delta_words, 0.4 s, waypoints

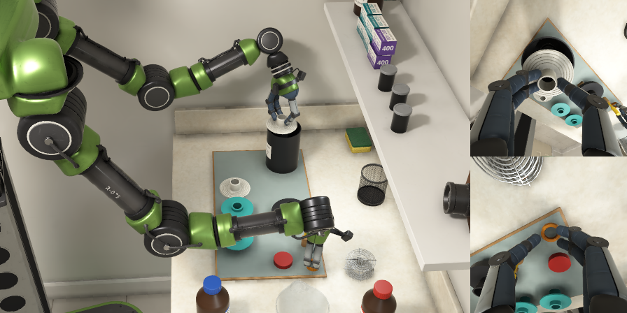R 216 1261 1078, 0 100 0, -34 0 -94, 24, tips 0 -21 146, 12 20 147, -12 20 147. L 146 1109 1479, 0 100 0, 65 0 -76, 22, tips 0 20 145, 12 -20 146, -12 -20 146. Base. Camera 1304, 0 65 76, 100 -1 0

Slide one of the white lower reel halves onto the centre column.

R right 0t500500500i500500500m500500500 L right 7 down 11 away 7 tipleft 1 close 15t500488496i500510496m500510496 B500500500
